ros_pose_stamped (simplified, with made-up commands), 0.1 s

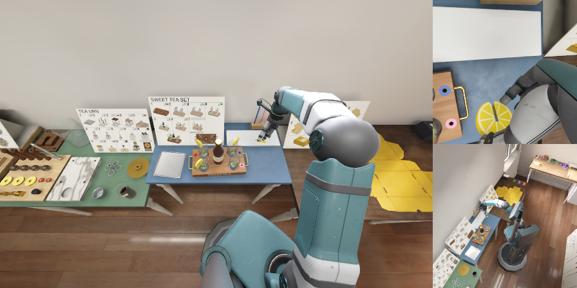R 451 348 182, -71 -5 -71, 71 -11 -70, 35, tips 15 8 125, 15 72 126, 7 44 71. Base. Head 44 57. Camera -10 222 792, 38 38 -84, 70 -71 0
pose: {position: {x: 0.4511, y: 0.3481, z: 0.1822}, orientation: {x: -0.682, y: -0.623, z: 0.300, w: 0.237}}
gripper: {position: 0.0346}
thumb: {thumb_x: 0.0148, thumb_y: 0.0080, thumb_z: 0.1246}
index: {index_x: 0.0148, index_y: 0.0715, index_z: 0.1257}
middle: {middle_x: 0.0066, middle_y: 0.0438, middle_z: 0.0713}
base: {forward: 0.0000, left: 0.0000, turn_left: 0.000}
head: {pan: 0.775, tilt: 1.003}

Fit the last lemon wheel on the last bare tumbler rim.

pose: {position: {x: 0.4033, y: 0.3572, z: 0.1858}, orientation: {x: -0.664, y: -0.572, z: 0.424, w: 0.228}}
gripper: {position: 0.0201}
thumb: {thumb_x: 0.0148, thumb_y: 0.0111, thumb_z: 0.1247}
index: {index_x: 0.0150, index_y: 0.0688, index_z: 0.1252}
middle: {middle_x: 0.0065, middle_y: 0.0437, middle_z: 0.0721}
